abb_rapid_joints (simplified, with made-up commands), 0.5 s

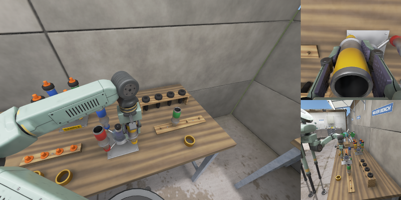R joints -63 103 72 133 69 94 107, 552 -36 159, 0 0 -100, -1 100 0, 40. Torso joints 618. Base. Head -17 40. Camera 237 -24 597, 73 -22 -64, -29 -96 0
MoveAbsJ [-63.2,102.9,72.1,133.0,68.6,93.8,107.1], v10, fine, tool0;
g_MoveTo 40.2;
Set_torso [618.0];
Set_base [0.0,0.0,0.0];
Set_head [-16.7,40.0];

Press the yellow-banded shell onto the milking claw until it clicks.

MoveAbsJ [-63.1,101.7,75.0,133.8,71.2,92.5,107.0], v30, fine, tool0;
g_MoveTo 31.3;
Set_torso [616.6];
Set_base [0.1,0.0,0.0];
